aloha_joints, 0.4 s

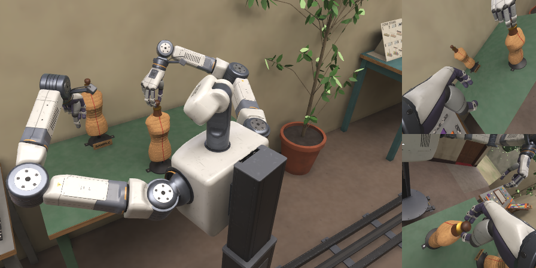R joints 103 40 -80 82 130 -90 -55, 524 -136 1145, 0 0 -100, -26 97 0, 30, tips 15 24 125, 24 69 126, 6 69 126, -10 40 66, -21 40 59. L joints 118 53 -87 97 106 -76 8, 541 201 1202, 0 0 -100, -77 64 0, 41, tips 15 -19 124, 24 -75 126, 7 -75 125, -10 -41 66, -21 -39 60. Torso joints 662. Base. Camera -481 627 1889, 56 -58 -59, -71 -70 1
[2.063, 0.929, -1.513, 1.697, 1.843, -1.335, 0.147, 0.43, 0.015, -0.019, 0.124, 0.024, -0.075, 0.126, 0.007, -0.075, 0.125, -0.010, -0.041, 0.066, -0.021, -0.039, 0.060, 1.804, 0.700, -1.392, 1.426, 2.266, -1.566, -0.968, 0.31, 0.015, 0.024, 0.125, 0.024, 0.069, 0.126, 0.006, 0.069, 0.126, -0.010, 0.040, 0.066, -0.021, 0.040, 0.059, 0.662, 0.000, 0.000, 0.000]

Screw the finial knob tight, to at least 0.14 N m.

[2.062, 0.929, -1.513, 1.696, 1.844, -1.334, 0.146, 0.43, 0.015, -0.019, 0.124, 0.024, -0.075, 0.126, 0.007, -0.075, 0.125, -0.010, -0.041, 0.066, -0.021, -0.039, 0.060, 1.804, 0.699, -1.393, 1.426, 2.266, -1.567, -0.967, 0.24, 0.015, 0.030, 0.125, 0.024, 0.062, 0.126, 0.006, 0.063, 0.126, -0.010, 0.040, 0.065, -0.021, 0.040, 0.059, 0.662, 0.000, 0.000, 0.000]
